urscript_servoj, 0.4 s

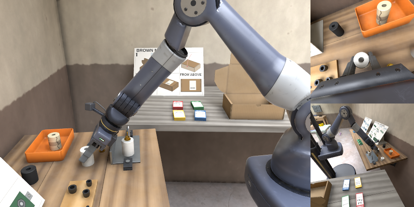R joints 28 55 83 76 17 85, 630 -237 835, 65 -3 -76, -6 -100 -1, 39. Torso joints 488. Base. Camera 482 437 1253, -11 -93 -35, -99 13 -1
servoj([0.4962, 0.9611, 1.4512, 1.3259, 0.2929, 1.4914])
rq_move(164)
set_torso([0.488])
set_base([0.000, 0.000, 0.0000])

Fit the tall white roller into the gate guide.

servoj([0.4956, 0.8683, 1.4568, 1.0709, 0.3245, 1.7597])
rq_move(187)
set_base([0.000, 0.000, 0.0001])
